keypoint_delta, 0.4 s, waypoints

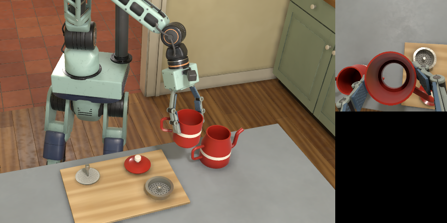R 130 881 1140, 24 92 -31, -76 -2 -65, 87. Camera 1094, 4 59 80, 100 -7 0

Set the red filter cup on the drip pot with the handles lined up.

R523498509474505555567500512
